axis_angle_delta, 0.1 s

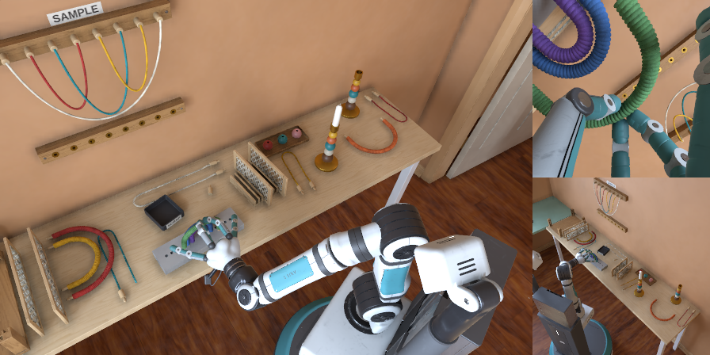R 554 158 155, 95 -31 1, -3 -7 100, 12, tips 0 -14 146, 99 -32 140, 8 11 145, -9 11 146, -102 -33 138. Base. Camera 71 591 1178, 34 -52 -78, -81 -59 4

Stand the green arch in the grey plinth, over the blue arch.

position: 0.9 0.1 -1.5; rotation: -0.90 0.30 0.33 3.1; gripper: 0.0; thumb: 0.0 0.3 -0.2; index: 0.0 0.0 0.0; middle: 0.0 -0.2 0.0; ring: 0.1 -0.2 -0.1; little: 0.0 0.0 0.0
base: 0.0 0.0 0.0
